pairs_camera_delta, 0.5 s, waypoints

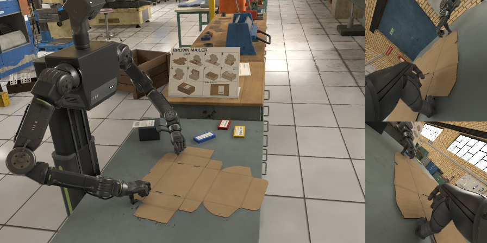R -159 306 1456, 37 74 56, 76 -59 27, 29, tips 13 11 91, 13 68 91, 5 37 63, -8 34 56, -18 33 50. L -26 163 1739, 14 99 7, -17 -5 98, 29, tips 13 -11 91, 13 -67 92, 5 -37 62, -8 -33 55, -18 -33 50. Base. Camera 900, -6 -90 -43

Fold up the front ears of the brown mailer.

R: position x=+3 y=-21 z=+0 rotation rx=+0.7 ry=+0.4 rz=+0.0 grip=-14 thumb thumb_x=+8 thumb_y=+3 thumb_z=-2 index index_x=+0 index_y=+0 index_z=+0 middle middle_x=+0 middle_y=+0 middle_z=-1 ring ring_x=+0 ring_y=+0 ring_z=+0 little little_x=+0 little_y=+0 little_z=+0 | L: position x=-5 y=-13 z=-16 rotation rx=-0.7 ry=-0.6 rz=+0.2 grip=-15 thumb thumb_x=+8 thumb_y=-3 thumb_z=-2 index index_x=+0 index_y=+0 index_z=+0 middle middle_x=+0 middle_y=+0 middle_z=+0 ring ring_x=+0 ring_y=+0 ring_z=+0 little little_x=+0 little_y=+0 little_z=-1 | base forward=+0 left=+0 turn_left=+0.0
